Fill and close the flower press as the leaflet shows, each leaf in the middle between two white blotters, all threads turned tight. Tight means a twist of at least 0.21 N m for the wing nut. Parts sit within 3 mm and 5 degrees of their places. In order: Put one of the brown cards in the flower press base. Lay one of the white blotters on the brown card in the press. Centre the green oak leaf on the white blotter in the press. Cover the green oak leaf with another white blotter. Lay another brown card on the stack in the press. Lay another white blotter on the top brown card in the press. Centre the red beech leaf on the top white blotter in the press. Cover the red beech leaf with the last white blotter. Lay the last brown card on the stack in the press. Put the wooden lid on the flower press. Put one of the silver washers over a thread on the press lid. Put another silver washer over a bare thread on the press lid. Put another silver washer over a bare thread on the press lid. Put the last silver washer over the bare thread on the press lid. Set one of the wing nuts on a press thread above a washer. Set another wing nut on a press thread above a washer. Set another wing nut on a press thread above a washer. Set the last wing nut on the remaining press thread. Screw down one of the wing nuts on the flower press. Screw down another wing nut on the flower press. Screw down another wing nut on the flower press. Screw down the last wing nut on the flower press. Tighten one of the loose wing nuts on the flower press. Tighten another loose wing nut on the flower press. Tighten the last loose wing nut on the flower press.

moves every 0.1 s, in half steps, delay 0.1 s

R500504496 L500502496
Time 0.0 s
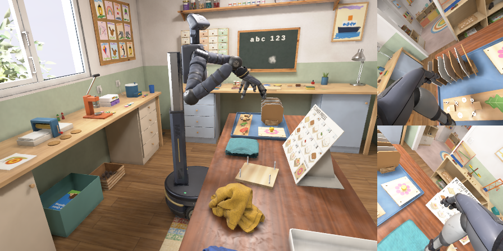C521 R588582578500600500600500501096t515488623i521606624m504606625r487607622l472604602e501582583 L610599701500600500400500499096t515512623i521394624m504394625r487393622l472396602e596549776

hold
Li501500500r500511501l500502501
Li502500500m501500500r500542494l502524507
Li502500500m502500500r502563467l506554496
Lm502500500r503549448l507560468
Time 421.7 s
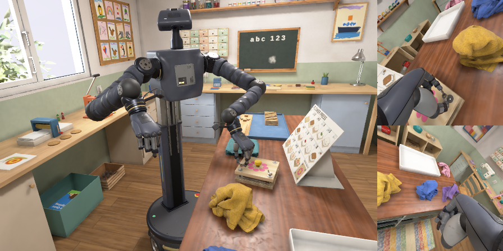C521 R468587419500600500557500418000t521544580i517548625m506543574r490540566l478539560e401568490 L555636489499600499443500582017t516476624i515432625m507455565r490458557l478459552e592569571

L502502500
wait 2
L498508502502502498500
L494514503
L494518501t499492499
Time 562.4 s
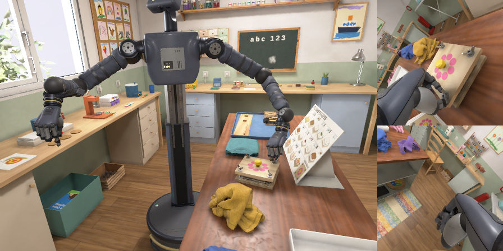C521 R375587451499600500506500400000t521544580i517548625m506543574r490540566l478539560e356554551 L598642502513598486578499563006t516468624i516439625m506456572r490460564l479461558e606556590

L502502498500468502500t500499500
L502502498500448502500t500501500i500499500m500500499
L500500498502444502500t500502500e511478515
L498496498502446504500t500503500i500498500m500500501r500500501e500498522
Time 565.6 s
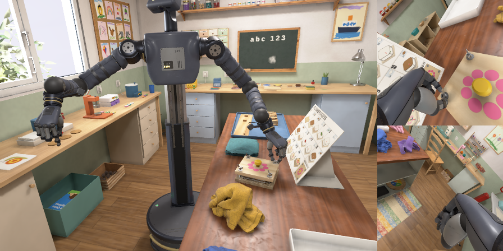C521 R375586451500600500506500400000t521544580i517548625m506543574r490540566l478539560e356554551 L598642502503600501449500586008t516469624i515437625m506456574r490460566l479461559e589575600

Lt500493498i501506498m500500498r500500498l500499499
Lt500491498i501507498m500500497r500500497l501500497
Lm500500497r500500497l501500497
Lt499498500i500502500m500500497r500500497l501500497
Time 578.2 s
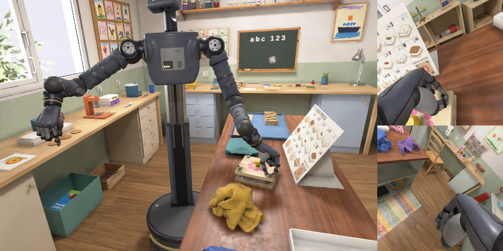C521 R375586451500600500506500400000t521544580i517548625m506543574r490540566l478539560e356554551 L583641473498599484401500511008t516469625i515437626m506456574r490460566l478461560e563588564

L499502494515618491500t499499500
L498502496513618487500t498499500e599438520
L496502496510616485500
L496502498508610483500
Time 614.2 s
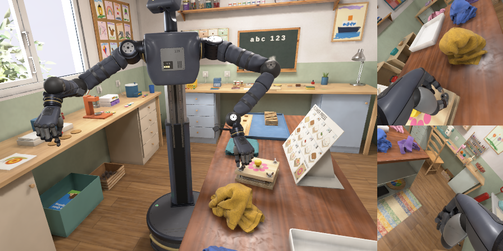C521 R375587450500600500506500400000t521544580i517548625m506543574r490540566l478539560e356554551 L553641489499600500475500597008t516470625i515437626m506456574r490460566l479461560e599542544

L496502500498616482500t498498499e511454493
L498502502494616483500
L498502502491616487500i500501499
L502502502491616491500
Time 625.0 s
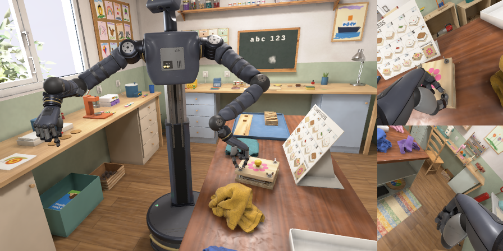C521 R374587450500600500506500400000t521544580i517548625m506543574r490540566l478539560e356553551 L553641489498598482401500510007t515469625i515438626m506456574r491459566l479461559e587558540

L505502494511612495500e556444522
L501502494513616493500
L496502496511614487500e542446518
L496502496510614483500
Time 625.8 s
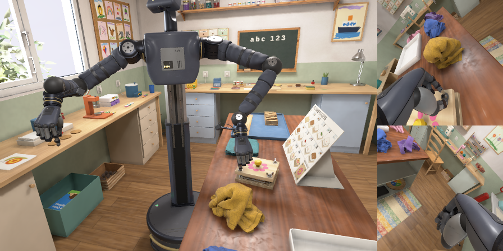C521 R375586451499600500506500400000t521544580i517548625m506543574r490540566l478539560e356553551 L553641488507600499518500598008t516469624i515437625m506456574r491459566l479461559e601538545

L500502502493614487500t500495499i501505499m500500499r500500499l500500499
L500502502491614491500t500490498i501509498m500500497r499500497l500500497
L502502502492616497500t500488497i502511497
L504502502498616500500i501507498m500500497r500500497l501500497e486504481
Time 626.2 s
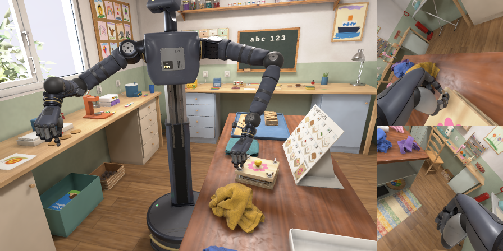C521 R375587451500600500506500400000t521544580i517548625m506543574r490540566l478539560e356554551 L553641489510598484586500551003t517467624i516442624m507456572r490459564l479461557e602532543

L504502500502616500500t499493498i500504499m500500497r500500497
L504504498506606501500t499497499i500501500m500500497l500500498
L500504498506566501500t499500500i500500499m500500497r500500497l500500498
L498502498502516500500i500500499
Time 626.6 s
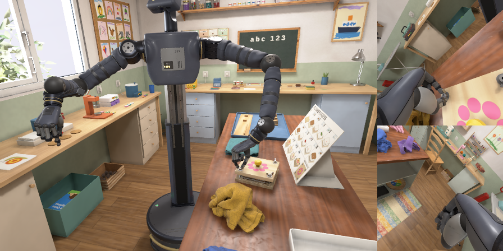C521 R375587451499600500506500400000t521544580i517548625m506543574r490540566l478539560e356554551 L553641489496598483597500475000t517464623i516442625m507456568r490460561l479461555e597535537

L498500498498456500500t498502500i500499500m500501500r500499500l500500501
L496496500496410500500t498504501i499496501m500501504r500500502
L496488498498388502500t498505501i499494502m500500505r500500506l500499504
L496482496500384502500m500500505l500500503
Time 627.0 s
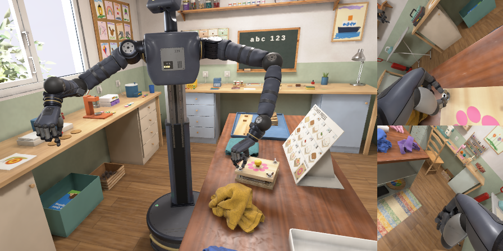C521 R375586451499600500506500400000t521544580i517548625m506543574r490540566l478539560e356554551 L553640489503598482599499514004t516467624i516439625m507457570r490460561l478461555e600533540

L497480494504382504500m500500502l500500503
L499482494507382509500t500499500i500501500m499500502r500500502e511494515
L502492496509384513500t500499500e513530531
L508502501509386515500e505544527
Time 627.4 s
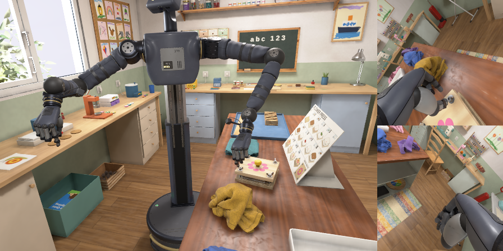C521 R374587450500600500506500400000t521544580i517548625m506543574r490540566l478539560e356554551 L552636488509599495545500589007t515469624i515437626m506457574r490460566l478460559e604530545

L508502501504386518500i500501500l501501501e495544512
L506502499500386520500e488542501
L504504498496386520500
L500504500492386519500e471548485
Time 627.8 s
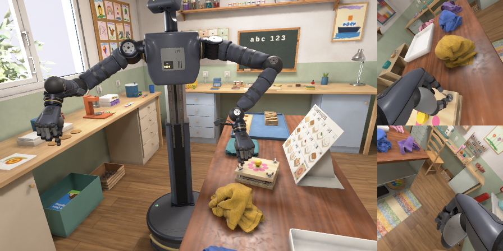C521 R375586451499600500506500400000t521544580i517548625m506543574r490540566l478539560e356554551 L554636489498600500473500596007t515469624i515437626m506457574r490460566l479461560e603537547

L502504502488384515500
L502504502487384511500e454552473
L500504504487384505500
L496508502490392503500e441552468
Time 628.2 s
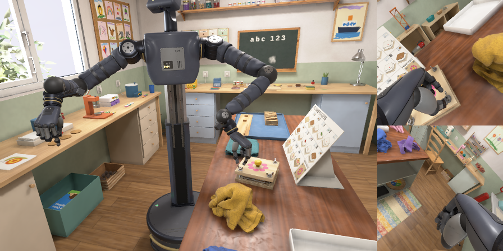C521 R375586451499600500506500400000t521544580i517548625m506543574r490540566l478539560e356554551 L554636489493599486410499544007t515469624i515437626m506457574r490460566l479461560e596548543

L496526502494432501500e454540477
L498542498500482500500
L502534496504542498500
L504514496506590497500e542462518
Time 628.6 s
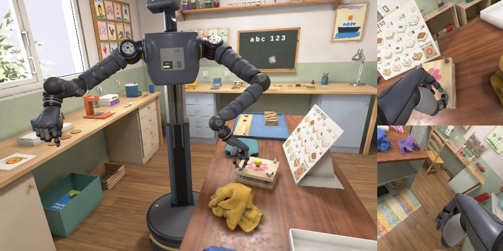C521 R374587450500600500506500400000t521544580i517548625m506543574r490540566l478539560e356554551 L553641489498598482401500510007t515469624i515437626m506457574r490460566l479461560e587557539

L504502496511612495500e556442522
L500500496513616493500
L496502496511616487500e542446518
L496502496510616483500
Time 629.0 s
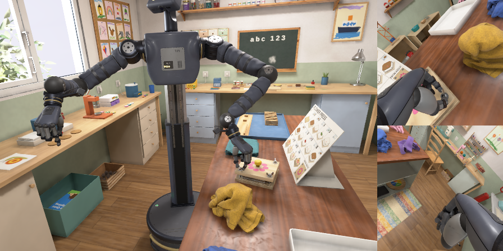C521 R375586451499600500506500400000t521544580i517548625m506543574r490540566l478539560e356554551 L554642489493600495438500578007t516469624i515437626m506457574r490460566l479461560e596548543

L496502498506614480500i500501499e525450507
L496502500502614480500
L496502500498614482500t498499500
L498502502496614483500i500501500e509458493
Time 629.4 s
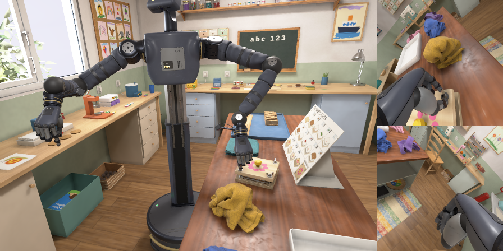C521 R375586451499600500506500400000t521544580i517548625m506543574r490540566l478539560e356554551 L553642489507600498518500598007t516469624i515437625m506457574r490460566l479461560e601538544

L498502504493614487500
L500500502491614491500
L502502502492616495500
L506502501496616498500t498498499e487512485
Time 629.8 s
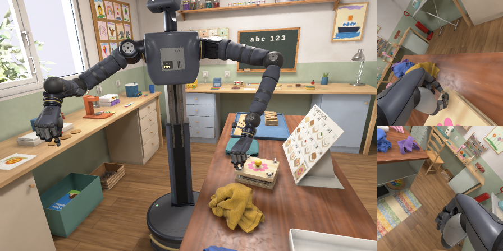C521 R374587451499600500506500400000t521544580i517548625m506543574r490540566l478539560e356554551 L553641489510598485586500552008t516470625i515438625m506457574r490460566l479461560e602532543

L506502499502616500500
L506502497506606501500
L502502496506568501500t498498500
hold
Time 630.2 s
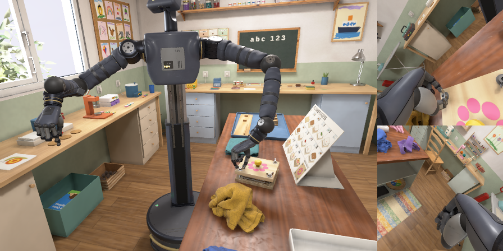C521 R375586451499600500506500400000t521544580i517548625m506543574r490540566l478539560e356554551 L553641489496598483597499475007t515468624i515437625m506457574r490460566l479461560e597535537

hold
L498502498t498499499
hold
hold
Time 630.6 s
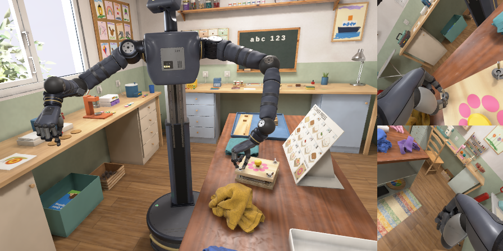C521 R375586451499600500506500400000t521544580i517548625m506543574r490540566l478539560e356554551 L553641489496599484596500470006t515468624i515438625m506457574r490460566l479461560e595536535

L496504496t498499500
L496504496
hold
L498502498
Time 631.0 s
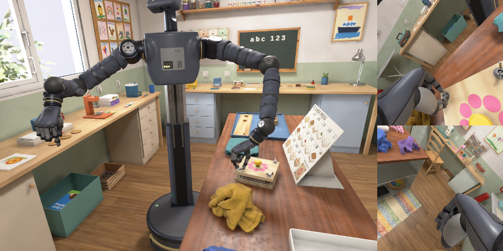C521 R375587451499600500506500400000t521544580i517548625m506543574r490540566l478539560e356554551 L553642489496599484596500471007t515469624i515438625m506457574r490460566l479461560e595536535

hold
hold
L498500498496456502500t498501499i500498500
L496496498494410501500
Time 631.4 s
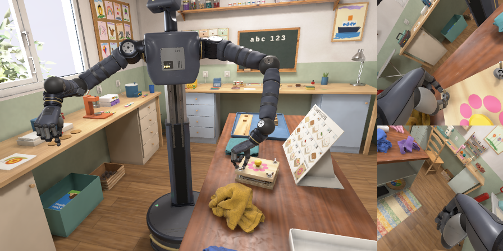C521 R375587451499600500506500400000t521544580i517548625m506543574r490540566l478539560e356554551 L553642489496599484596499474007t515469625i515438625m506457574r490460566l479461560e595536535

L498490500498390500500t497501499
L498482498502388502500t500501500
L498480496504388504500t501501501
L499482494505390507500t502499501i500501500e506476501
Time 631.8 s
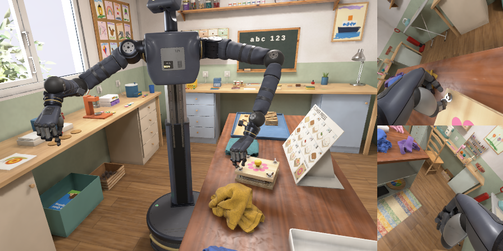C521 R375586451499600500506500400000t521544580i517548625m506543574r490540566l478539560e356554551 L552638488509599485586500551009t513470624i516437625m506456574r490460566l479461560e602530542

L503490494507392509500t502496499i500504499r500500499l500500499e512520525
L508500501509392513500t501499500i499500500l500499500
L510504503506392517500t501495499i500503499m500500499l500500499
L508504501502392518500t501492498i501507498m500500497r500500497l500500498
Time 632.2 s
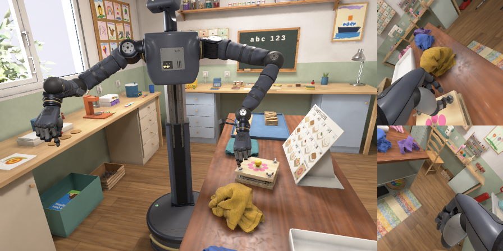C521 R375586451499600500506500400000t521544580i517548625m506543574r490540566l478539560e356553551 L553636488505600499513500599005t515468624i515439625m506457574r490460566l479461559e603535546

L504504498498392520500t500502500i500498500m500500501r500500501l500500501e484542496
L502504498492392517500t499504501i499496501r500500501l500500501
L502502500488390515500m500500502e470544481
L502502504489390513500
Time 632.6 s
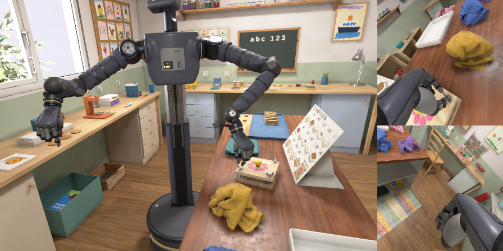C521 R374587450500600500506500400000t521544580i517548625m506543574r490540566l478539560e356554551 L553636488493600494437500578006t515468624i515438625m506456575r490460566l479461559e599544545

L500504502487390509500
L498508502489398505500e447550471
L498526500494436501500e458536478
L500542496498484500500e477520490
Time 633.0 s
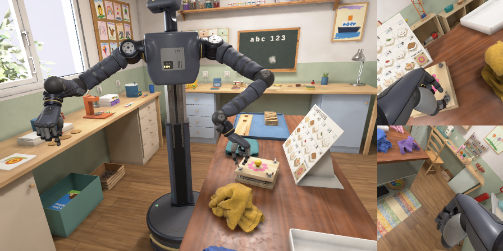C521 R375586451499600500506500400000t521544580i517548625m506543574r490540566l478539560e356554551 L553636489495598483403500524007t515469624i515438625m506457575r490460566l479461559e592552541

L502534496504542498500e509494507
L503512494508586497500e538464518
L502502496511606493500e548448519
L500502496511610489500i500501500
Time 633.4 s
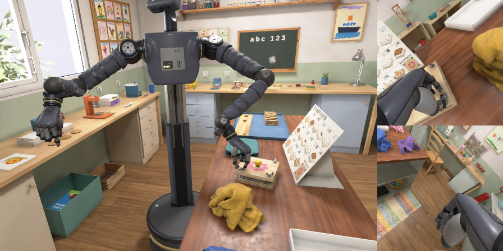C521 R375587451499600500506500400000t521544580i517548625m506543574r490540566l478539560e356553551 L553642488493599490418500558007t515469624i515437625m506456575r490460566l479461559e592552542

L497502494510610485500e535450513
L494502495508608483500
L494502497504608482500e520454502
L496502500502608482500i500501500
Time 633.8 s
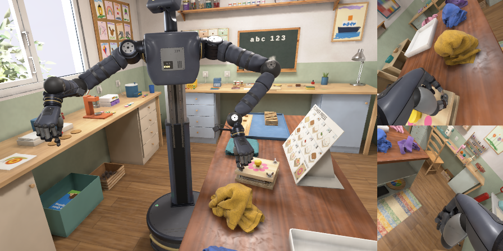C521 R375587450500600500506500400000t521544580i517548625m506543574r490540566l478539560e356554551 L553642488501600500486500599008t515469624i515437625m506457575r490460566l479461559e600542544

L498502502498608482500
L498502504493608485500
L500504504491610489500t499498500
L502502502491610493500t498497500i500502500
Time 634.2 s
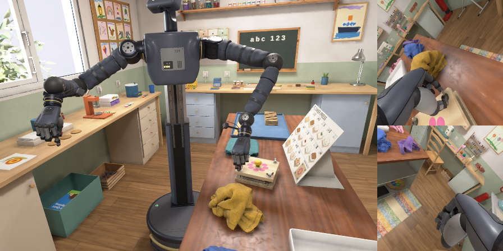C521 R375587451499600500506500400000t521544580i517548625m506543574r490540566l478539560e356554551 L552642488511599491562500579009t516470625i515437626m506457575r490460566l479461559e602534544

L504502500494610495500e495498491
L506504499498610498500e486510483
L508506499502610500500t497496499
L505502494506602503500t496497499i500500499
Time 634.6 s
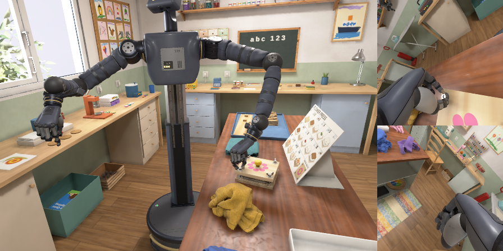C521 R375586451499600500506500400000t521544580i517548625m506543574r490540566l478539560e356554551 L553642489503598481600499509007t517469625i515438626m506457575r490460566l479461559e601534542

L501502494504564500500t496498499
L499502494502514500500t496501499i500498500
L496500498498454500500
L494494497496408500500t496502499
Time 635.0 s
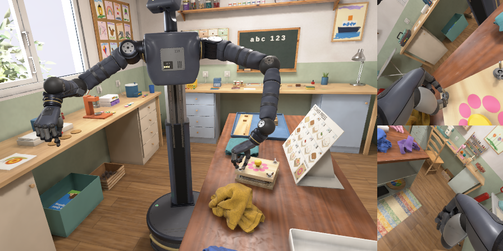C521 R375587450499600500506500400000t521544580i517548625m506543574r490540566l478539560e356554551 L553642489496599483597499476006t516468624i515437625m506456575r490460566l479461559e595536536

L496486498498388502500t496501499
L496480496500384502500t500501500
L497480494504382504500t502501501e506460497
L497482492507382509500t503499501i500501500e507486507
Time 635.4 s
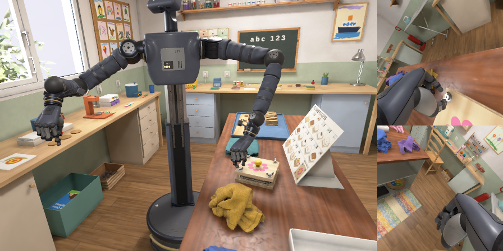C521 R375586451499600500506500400000t521544580i517548625m506543574r490540566l478539560e356554551 L552638488509598485585500553009t513470624i515437626m506456575r490460566l479461559e602530542

L502494496509384513500t502497500i500505499m500500499e512522525
L506502501509384515500t501500500i500501500
L510504501504384518500t500500501
L506504501500386520500t500501500e488544503
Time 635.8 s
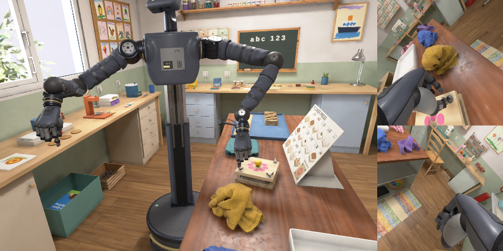C521 R375587451499600500506500400000t521544580i517548625m506543574r490540566l478539560e356554551 L553636488506600499515500599006t515469624i516439625m506456574r490460566l479461559e603532545

L504504500496386522500
L502504500492384519500e473546485
L502504502488384515500
L500504502487384511500e455552471
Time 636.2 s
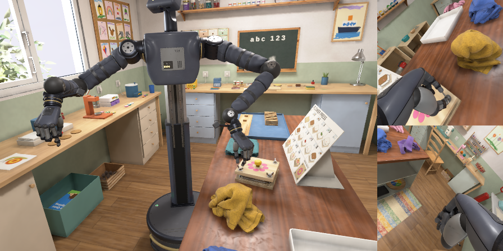C521 R375587451499600500506500400000t521544580i517548625m506543574r490540566l478539560e356554551 L553636488492600494436500577007t515469624i516438625m506456574r490460566l479461559e600542545

L500504504489384507500t500499500
L498508502492392503500e441550468
L496526502496430500500
L498542500498480498500
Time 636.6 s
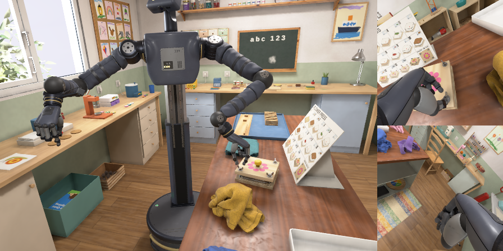C521 R375586451499600500506500400000t521544580i517548625m506543574r490540566l478539560e356554551 L553637488498598482400499509006t515469624i516438625m506456574r490460566l479461559e589553539

L502534500504540498500
L504514496508588499500e544462518
L502504496510610497500e554446521
L501502494511614493500
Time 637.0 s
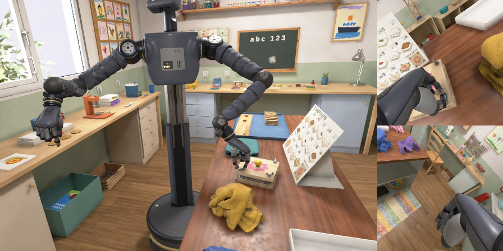C521 R375587451499600500506500400000t521544580i517548625m506543574r490540566l478539560e356554551 L554642489494599487411500545007t515468624i515437626m506456574r490460566l479461559e590553540

L497502494511612489500e541446516
L494502495510612485500
L494502497508612481500e526448505
L496502500504612480500
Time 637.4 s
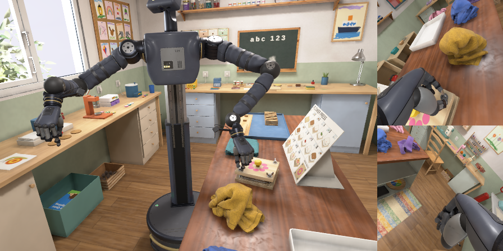C521 R375587450499600500506500400000t521544580i517548625m506543574r490540566l478539560e356554551 L553642488499600499474500597007t515469624i515437626m506456574r490460566l479461559e599543544

L496502502498612482500i500501499
L498504504496610483500
L500504504493612487500t499499500
L502502502493604491500
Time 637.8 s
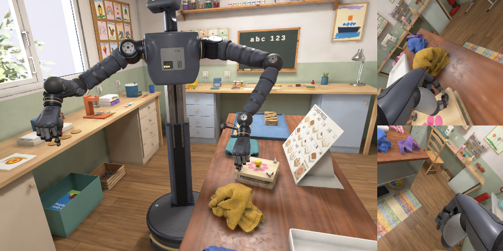C521 R375587451499600500506500400000t521544580i517548625m506543574r490540566l478539560e356554551 L552642488511599493553500585008t516469624i515437625m506456574r490460566l479461559e602535544

L504502502494566495500t499494498i501504499m500500499r500500499l500500499
Lt499491497i501508498m500500497r500500497l501500497
Lt499492498
Lt499494499i501504499m500500497r500500497l501499497
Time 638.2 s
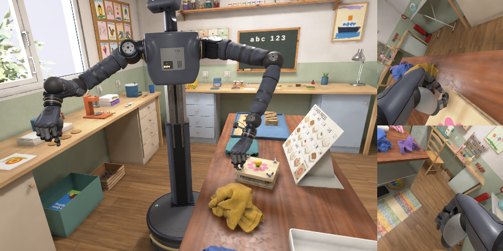C521 R375587451499600500506500400000t521544580i517548625m506543574r490540566l478539560e356554551 L553642489510598486582500557004t517467624i516441624m506456572r490460564l479461557e602532543

L498500498500500500500t499496499i500502499l500500499
L498482498t500499500i500501500m500500501r500500501
L500466498500498500500t498500500i499497501m500500504r500500504l500501504
L502468498502482502500t498497499i500501500m500500502r499500502l500500503
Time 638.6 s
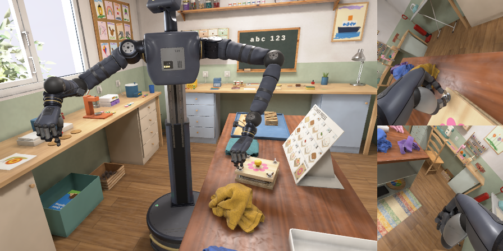C521 R375587450499600500506500400000t521544580i517548625m506543574r490540566l478539560e356554551 L552639488510598486582500557002t517466624i516442624m506456571r491460563l479461556e602531543

L502484500504470502500t499492498i501506498m500500498r499499498l500499499
L500496500504468502500t500491498i501508498r500500497l501500497
L500502498502476502500t500503501i500497501m500500502r500500502l500500502
L502504498500486500500t500507502i499494502m500501503r500500502l500500502
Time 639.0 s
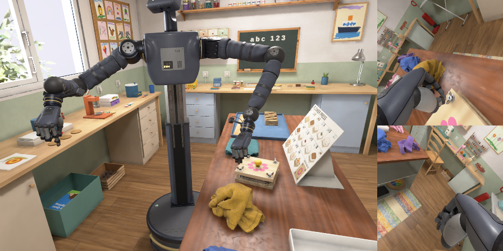C521 R375587451499600500506500400000t521544580i517548625m506543574r490540566l478539560e356554551 L552635488511599490569500572000t515459622i517446623m506456570r490460563l479461556e603526543

L502504500500496500500m500500502r500500502l500500502
L500502500m500500501r500500501l500500501
hold
hold
hold
